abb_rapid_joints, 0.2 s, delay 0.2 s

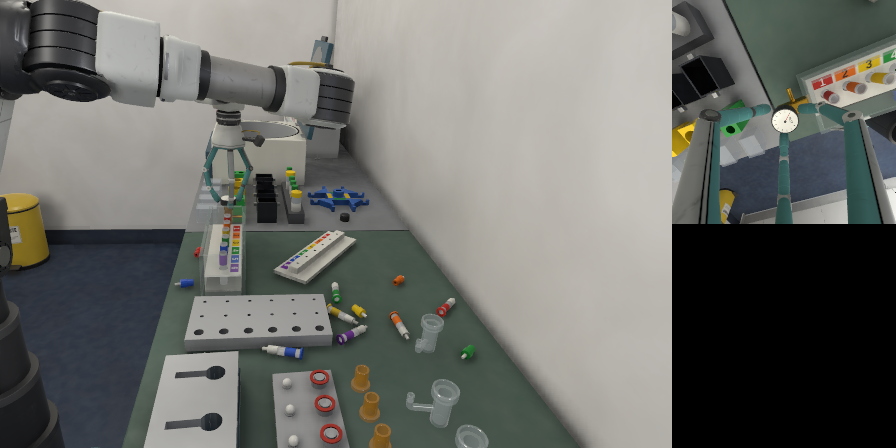R joints 60 75 -70 122 79 -86 -84, 461 -378 108, 0 2 -100, -64 77 1, 48, tips 0 -30 199, 26 16 200, -26 15 199. Torso joints 400. Base. Camera -654 -456 541, 90 -17 -40, -16 -98 8
MoveAbsJ [60.3,74.6,-69.5,122.0,78.9,-85.9,-83.5], vmax, fine, tool0;
g_MoveTo 47.8;
Set_thumb [0.0,-30.1,199.4];
Set_index [26.2,15.5,199.8];
Set_middle [-26.2,15.2,199.3];
Set_torso [399.9];
Set_base [0.0,0.0,0.0];

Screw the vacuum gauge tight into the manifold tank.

MoveAbsJ [62.1,73.6,-71.4,121.3,79.0,-86.8,-144.7], vmax, fine, tool0;
g_MoveTo 47.1;
Set_thumb [0.0,-29.4,199.2];
Set_index [26.0,15.5,199.9];
Set_middle [-26.1,15.2,199.3];
Set_base [0.1,0.1,0.0];
